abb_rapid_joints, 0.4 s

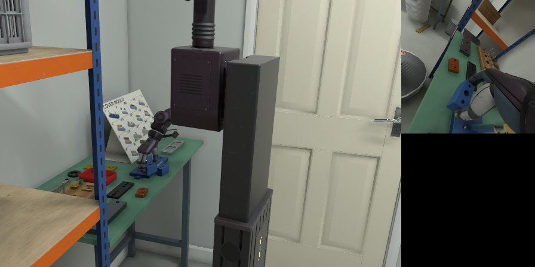R joints 22 63 -54 94 100 -46 -72, 373 -249 66, 0 0 -100, 24 97 0, 53, tips 13 7 105, 20 72 106, 5 72 105, -9 35 48, -18 34 43. Torso joints 797. Base. Camera -370 1015 663, 36 -88 -30, -92 -39 4
MoveAbsJ [22.0,63.4,-53.9,93.6,99.7,-45.7,-72.0], vmax, fine, tool0;
g_MoveTo 52.9;
Set_thumb [12.6,6.5,104.8];
Set_index [19.6,72.1,105.8];
Set_middle [5.4,72.0,105.2];
Set_ring [-8.7,34.6,47.7];
Set_little [-18.1,34.1,43.4];
Set_torso [797.5];
Set_base [0.0,0.0,0.0];

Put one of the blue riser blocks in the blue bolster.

MoveAbsJ [23.2,69.3,-55.5,100.5,93.2,-35.7,-49.0], vmax, fine, tool0;
g_MoveTo 38.2;
Set_thumb [13.5,26.6,102.0];
Set_index [19.0,61.1,104.6];
Set_middle [5.3,61.8,103.8];
Set_ring [-8.4,34.3,48.1];
Set_little [-17.7,33.6,43.6];
Set_base [-0.2,0.1,0.0];
